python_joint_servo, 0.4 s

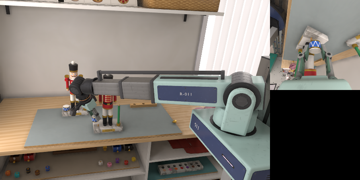R joints 36 80 121 121 -24 -89 112, 528 -464 99, -35 -24 -90, 57 -82 0, 37. Torso joints 698. Base. Camera 585 594 705, -23 -89 -38, -97 23 6
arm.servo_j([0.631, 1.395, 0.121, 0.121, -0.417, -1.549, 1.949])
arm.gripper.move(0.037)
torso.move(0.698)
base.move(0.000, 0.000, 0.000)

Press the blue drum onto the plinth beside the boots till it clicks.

arm.servo_j([0.642, 1.395, 0.117, 0.116, -0.406, -1.575, 2.005])
arm.gripper.move(0.000)
